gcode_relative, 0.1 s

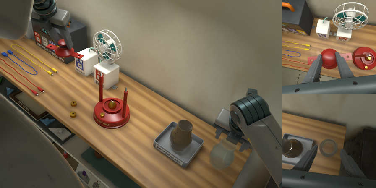R 664 -174 159, 43 5 -90, 11 -99 0, 72. L 529 499 268, 37 13 -92, 34 -94 1, 41. Camera 44 -220 793, 61 42 -67, 64 -76 11

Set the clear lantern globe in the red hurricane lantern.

T1 G91 G1 X3.8 Y0.2 Z-8.7
T2 G91 G1 X0.0 Y0.0 Z0.0 A0.0 B0.0 C0.0 S30.7
